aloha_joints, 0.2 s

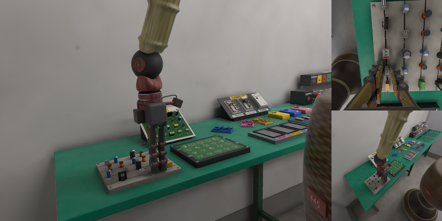R joints 23 28 37 91 0 24 -53, 523 -208 835, -1 0 -100, 51 -86 0, 17. Torso joints 287. Base. Camera 439 401 1111, 8 -98 -20, -100 -6 -7
[0.400, 0.485, 0.642, 1.591, -0.004, 0.425, -0.927, 0.13, 0.287, 0.000, 0.000, 0.000]

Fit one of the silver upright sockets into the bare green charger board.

[0.401, 0.483, 0.644, 1.593, 0.000, 0.417, -0.931, 0.00, 0.287, 0.000, 0.000, 0.000]
